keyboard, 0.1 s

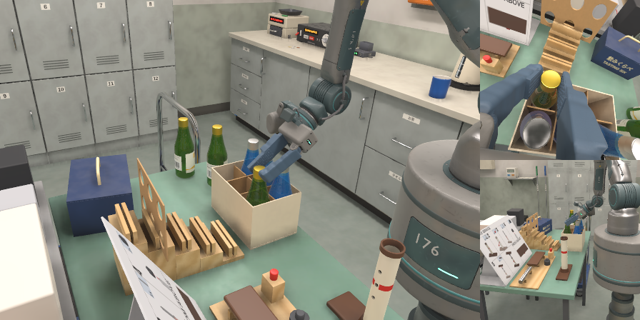R 50 437 793, -69 61 -38, -50 -2 87, 28. Base. Camera 628, 1 46 89, 100 -3 0

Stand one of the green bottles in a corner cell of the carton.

> z14
